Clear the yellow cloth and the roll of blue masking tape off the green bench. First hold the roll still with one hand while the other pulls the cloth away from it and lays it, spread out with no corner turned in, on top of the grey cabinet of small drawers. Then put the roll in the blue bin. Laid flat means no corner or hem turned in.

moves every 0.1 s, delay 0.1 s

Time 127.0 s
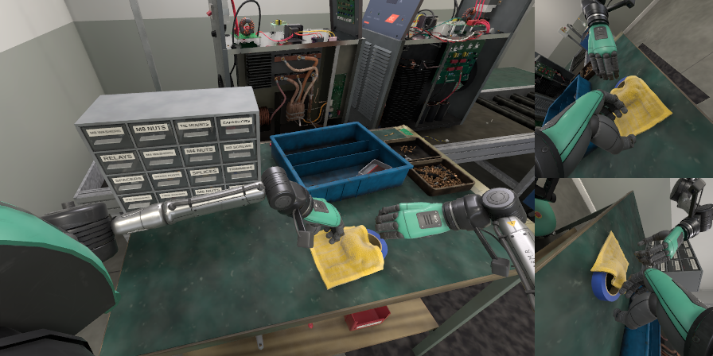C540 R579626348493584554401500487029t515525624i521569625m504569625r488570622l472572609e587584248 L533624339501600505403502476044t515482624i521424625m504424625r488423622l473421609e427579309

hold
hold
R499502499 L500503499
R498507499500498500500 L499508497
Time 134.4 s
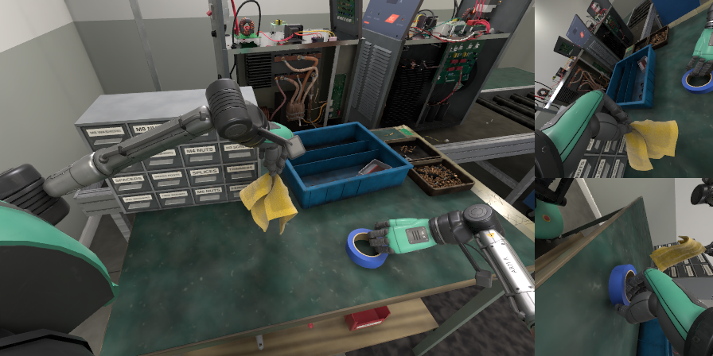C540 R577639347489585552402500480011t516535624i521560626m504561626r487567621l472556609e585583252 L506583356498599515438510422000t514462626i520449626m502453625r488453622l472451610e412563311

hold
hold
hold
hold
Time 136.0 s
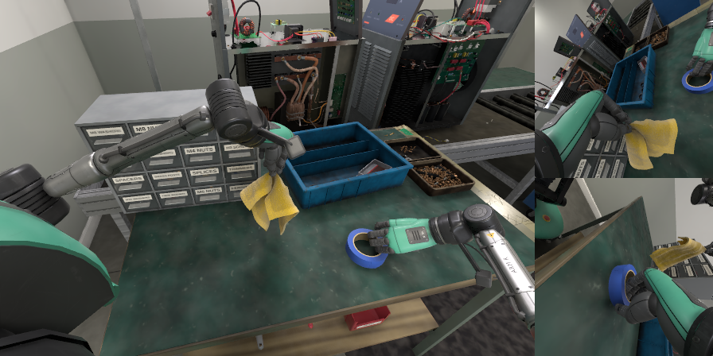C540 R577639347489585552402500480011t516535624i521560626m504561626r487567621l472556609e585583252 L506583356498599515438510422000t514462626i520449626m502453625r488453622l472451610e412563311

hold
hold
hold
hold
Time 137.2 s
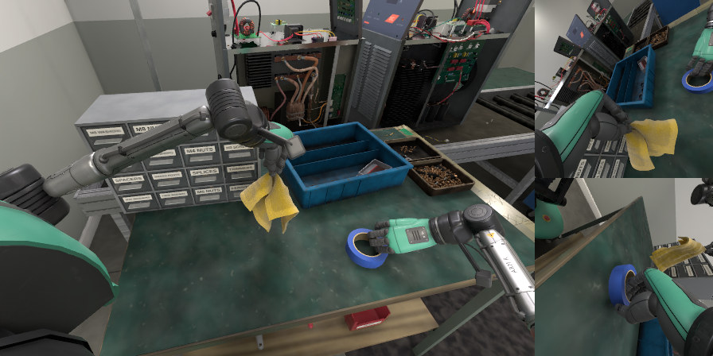C540 R577639347489585552402500480011t516535624i521560626m504561626r487567621l472556609e585583252 L506583356498599515438510422000t514462626i520449626m502453625r488453622l472451610e412563311

hold
hold
hold
hold
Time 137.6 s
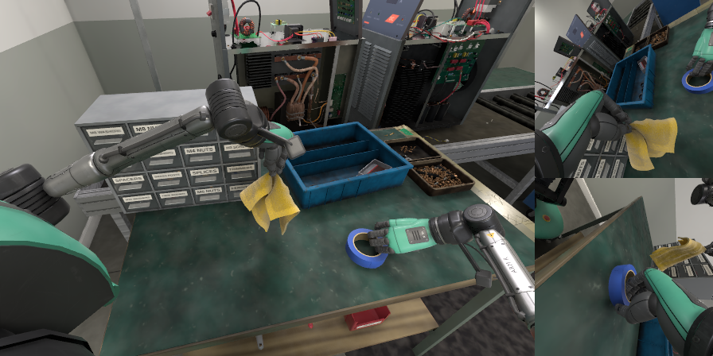C540 R577639347489585552402500480011t516535624i521560626m504561626r487567621l472556609e585583252 L506583356498599515438510422000t514462626i520449626m502453625r488453622l472451610e412563311

hold
hold
hold
hold
L501496501500503500500
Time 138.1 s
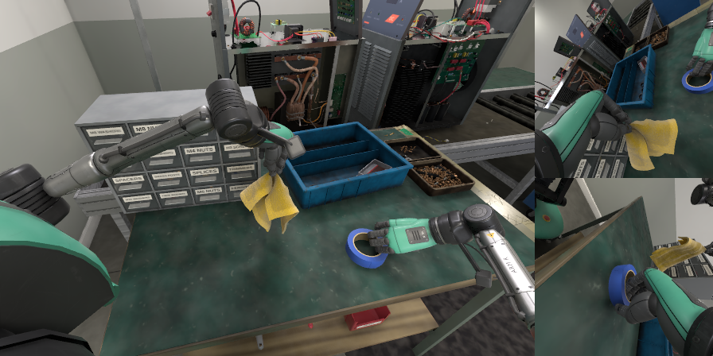C540 R577639347489585552402500480011t516535624i521560626m504561626r487567621l472556609e585583252 L506583356498599515438510422000t514462626i520449626m502453625r488453622l472451610e412563311

L502493503500507500500
L502490506501511501500
L503488507501513501500
L504486508500515501500
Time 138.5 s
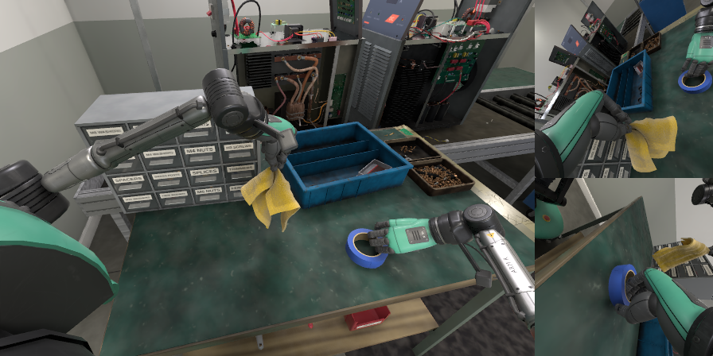C540 R577639347489585552402500480011t516535624i521560626m504561626r487567621l472556609e585583252 L507580358499599515429510430000t514462626i520449626m502454625r488453622l472451610e412562311

L505485508500517501500
L505484509501518501500
L505484509501519501500
L505484509501519501500
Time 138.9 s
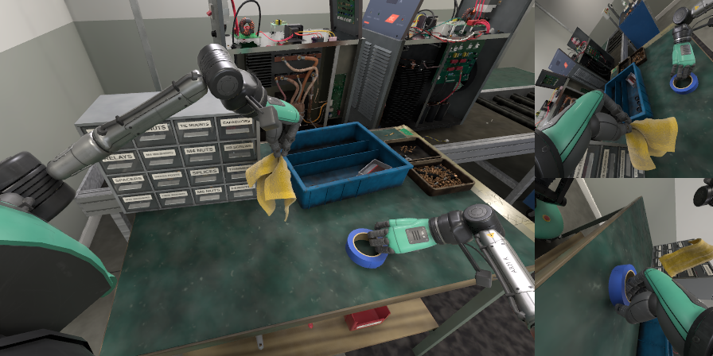C540 R577639347489585552402500480011t516535624i521560626m504561626r487567621l472556609e585583252 L509573361501599516414509451000t514462626i520448626m502454625r488453622l472451610e414560313

L505484509501518501500
L504484509500518502500
L504484509500518502500
L505484510501518501500
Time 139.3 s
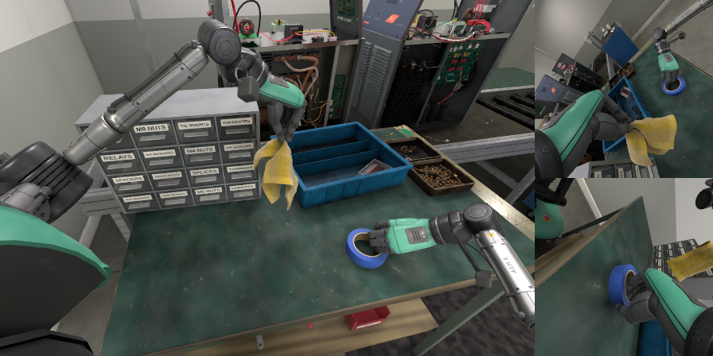C541 R574637346490585552402500481011t516535624i521560626m504561626r487567621l472556609e581582250 L508565364504599516403507477000t515462626i521448626m502454625r488453622l472451610e416557317

L505484509501518501500
L505484509501519502500
L505484509501519502500
L505483509501518501500
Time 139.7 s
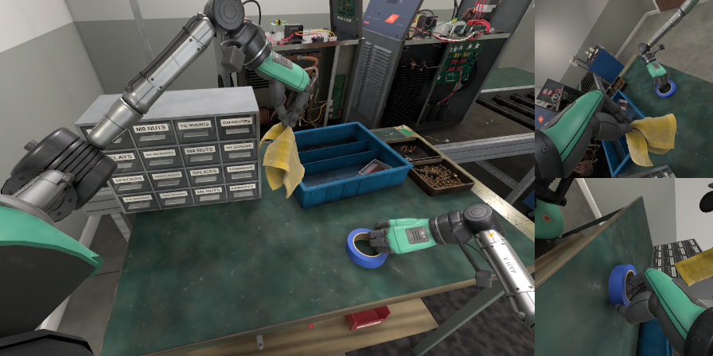C541 R574637346490585552402500481011t516535624i521560626m504561626r487567621l472556609e581582250 L511558368506599516400505505000t515461626i521448626m503454625r488453622l472451610e425555321

L505483509501518501500
L505484509501518501500
L505484509501518502500
L505484509501518502500
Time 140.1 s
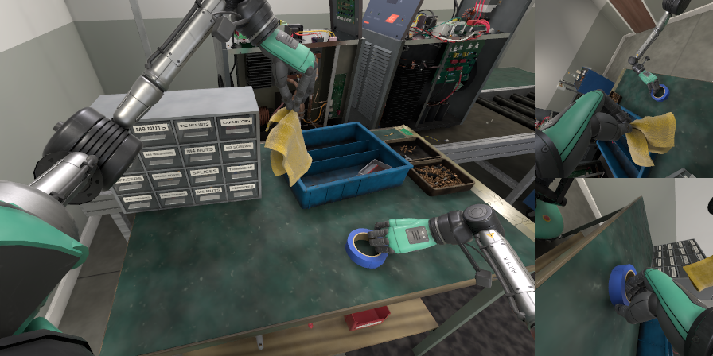C540 R577639347489585552402500480011t516535624i521560626m504561626r487567621l472556609e585583252 L516552373509598515405504531000t515461626i521448626m503455625r488453622l472451610e439550326

L505484509501518501500
L504486508501516501500
L504487507501514502500
L503489506501512501500
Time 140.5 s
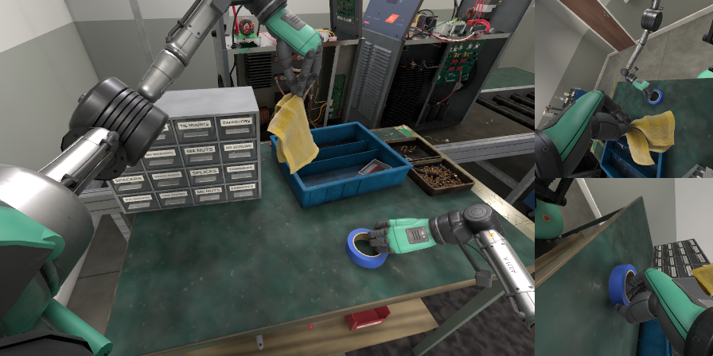C540 R577639347489585552402500480011t516535624i521560626m504561626r487567621l472556609e585583251 L518546377510598514416501554000t515461626i521448626m503455625r488453622l472451610e450541329

L502492504500509501500
L501496502
hold
L499500500501500500500
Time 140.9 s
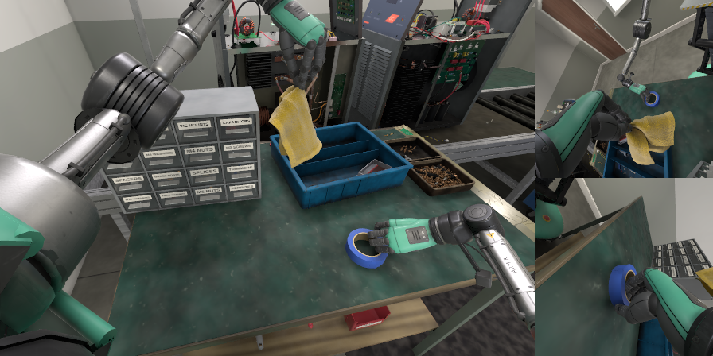C540 R577639347489585552402500480011t516535624i521560626m504561626r487567621l472556609e585583252 L519543379511599513422500562000t515461626i521448626m503455625r488453622l472451610e457534329

hold
hold
hold
hold
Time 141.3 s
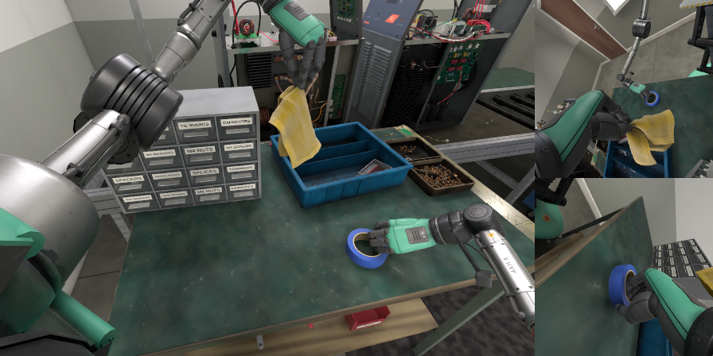C541 R574637346490585552402500481011t516535624i521560626m504561626r487567621l472556609e581582250 L516542377511598514422500563000t515461626i521448626m503455625r488453622l472451610e454533328

hold
hold
hold
hold
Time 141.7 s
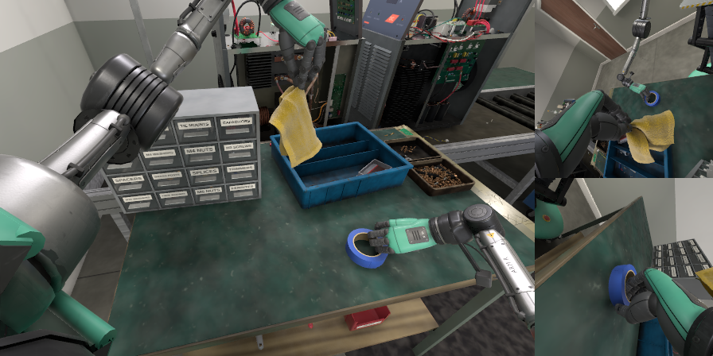C540 R577639347489585552402500480011t516535624i521560626m504561626r487567621l472556609e585583252 L519543379511598514422500562000t515461626i521448626m503455625r488453622l472451610e457534329

hold
hold
hold
hold
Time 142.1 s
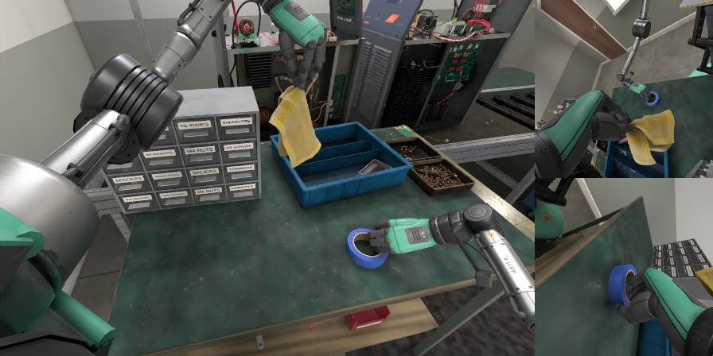C540 R577639347489585552402500480011t516535624i521560626m504561626r487567621l472556609e585583252 L519543379511598514422500562000t515461626i521448626m503455625r488453622l472451610e457534329

hold
hold
hold
hold
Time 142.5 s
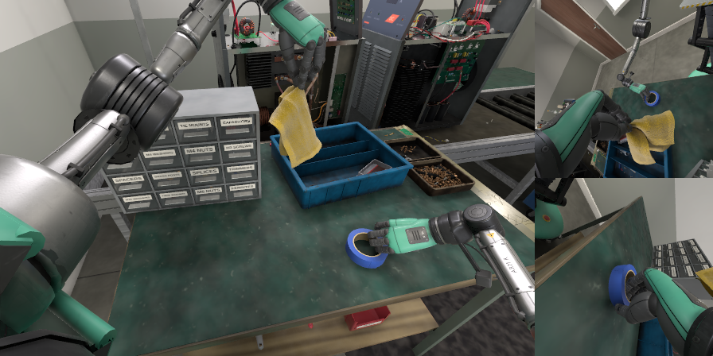C540 R577639347489585552402500480011t516535624i521560626m504561626r487567621l472556609e585583252 L519543379511598514422500562000t515461626i521448626m503455625r488453622l472451610e457534329

hold
hold
hold
hold
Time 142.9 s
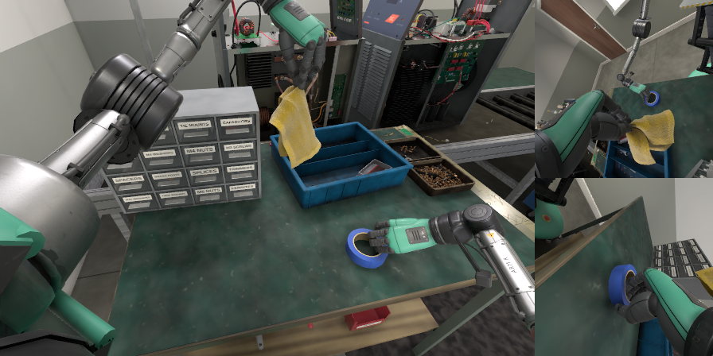C540 R577639347489585552402500480011t516535624i521560626m504561626r487567621l472556609e585583252 L519543379511598514422500562000t515461626i521448626m503455625r488453622l472451610e457534329

hold
hold
hold
hold
L498499502502503501500
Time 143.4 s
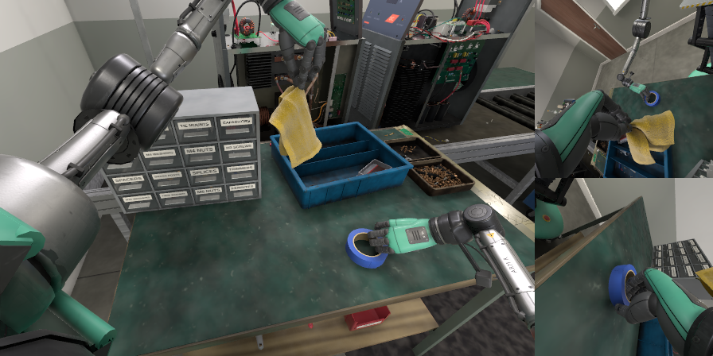C540 R577639347489585552402500480011t516535624i521560626m504561626r487567621l472556609e585583252 L519543379511598514422500562000t515461626i521448626m503455625r488453622l472451610e457534329

L494500504504505502500
L491500506507507503500
L488500508509508503500
L486500510510509503500
